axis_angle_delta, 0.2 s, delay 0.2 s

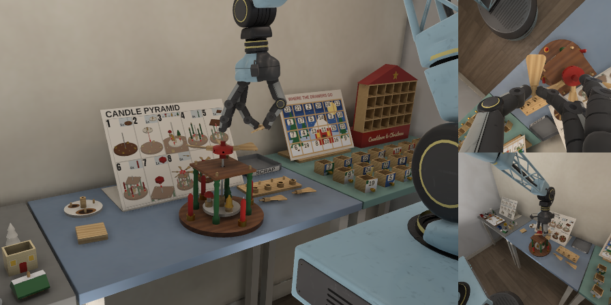R 648 -80 276, -11 -5 -99, 70 71 -11, 6, tips 0 -18 175, 30 94 177, 0 12 177, -30 95 177. Camera -199 604 534, 78 -54 -30, -56 -83 3

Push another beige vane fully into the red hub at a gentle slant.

position: -0.2 3.0 0.3; rotation: -0.04 0.03 1.00 42.6; gripper: 0.0; thumb: 0.0 1.2 -0.5; index: 0.0 0.0 0.0; middle: 0.0 -1.8 -0.8; ring: 0.0 0.0 0.0
